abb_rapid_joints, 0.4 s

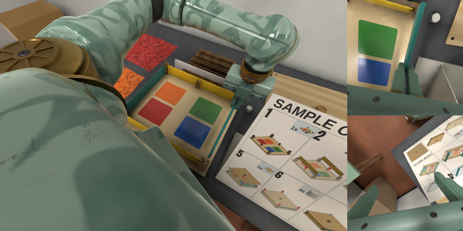R joints 139 58 -110 100 157 -126 85, 462 -334 336, 0 0 -100, 0 100 0, 110. L joints 97 44 -93 114 119 -104 -54, 448 174 127, 0 -1 -100, 39 -92 1, 5. Torso joints 287. Base. Head 55 58. Camera 127 57 507, 30 44 -85, 82 -57 0
T_ROB_R: MoveAbsJ [139.2,58.4,-109.6,99.6,157.2,-126.5,84.6], vmax, fine, tool0;
T_ROB_R: g_MoveTo 110.0;
T_ROB_L: MoveAbsJ [97.3,44.0,-93.0,114.1,119.4,-103.5,-54.2], vmax, fine, tool0;
T_ROB_L: g_MoveTo 5.0;
Set_torso [286.5];
Set_base [0.0,0.0,0.0];
Set_head [55.0,57.9];

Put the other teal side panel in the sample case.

T_ROB_L: MoveAbsJ [95.3,43.5,-93.7,113.8,117.2,-102.9,-54.6], vmax, fine, tool0;
T_ROB_L: g_MoveTo 0.0;
